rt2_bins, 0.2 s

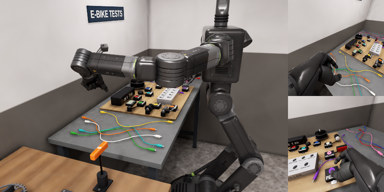R 141 -530 896, 46 53 -71, 76 -64 2, 12, tips 15 28 124, 15 67 126, 6 44 74, -10 41 66, -21 39 60. L 493 320 1116, -37 -44 -82, -77 64 0, 10, tips 15 -29 125, 15 -64 126, 6 -44 74, -10 -40 66, -21 -39 60. Base. Camera 133 1183 1421, 19 -92 -35, -98 -20 -2

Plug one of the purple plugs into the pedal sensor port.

0 135 116 154 117 137 127 223 128 128 128 128 128 128 128 128 128 128 128 128 128 128 128 128 128 128 128 128 128 228 128 128 128 128 128 128 128 128 128 128 128 128 128 128 128 128 128 128
